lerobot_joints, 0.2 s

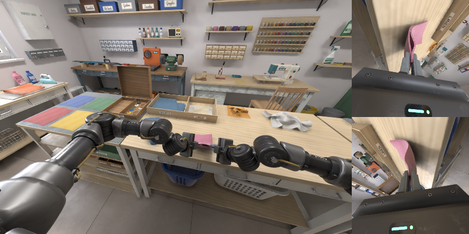R joints 76 34 -88 116 -42 -47 45, 593 -75 960, 68 42 -61, -67 0 -74, 6. L joints 79 24 -91 112 -46 -50 53, 594 16 960, 68 -41 -61, 67 1 74, 6. Torso joints 736. Base. Camera 136 20 1449, 80 19 -57, 23 -97 0
{"right_j1.pos": 76.3, "right_j2.pos": 33.9, "right_j3.pos": -87.7, "right_j4.pos": 115.9, "right_j5.pos": -42.3, "right_j6.pos": -46.6, "right_j7.pos": 44.8, "right_grip.pos": 6, "left_j1.pos": 79.1, "left_j2.pos": 24.0, "left_j3.pos": -90.7, "left_j4.pos": 111.7, "left_j5.pos": -45.6, "left_j6.pos": -50.0, "left_j7.pos": 52.8, "left_grip.pos": 6, "t1.pos": 735.8, "forward.pos": 0.0, "left.pos": 0.0, "turn_left.pos": 0.0}

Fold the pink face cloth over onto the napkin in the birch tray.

{"right_j1.pos": 83.5, "right_j2.pos": 30.9, "right_j3.pos": -85.1, "right_j4.pos": 111.0, "right_j5.pos": -55.3, "right_j6.pos": -34.7, "right_j7.pos": 56.6, "right_grip.pos": 7, "left_j1.pos": 84.8, "left_j2.pos": 22.6, "left_j3.pos": -86.7, "left_j4.pos": 107.3, "left_j5.pos": -57.0, "left_j6.pos": -37.6, "left_j7.pos": 61.8, "left_grip.pos": 7, "t1.pos": 735.8, "forward.pos": 0.0, "left.pos": 0.0, "turn_left.pos": 0.0}
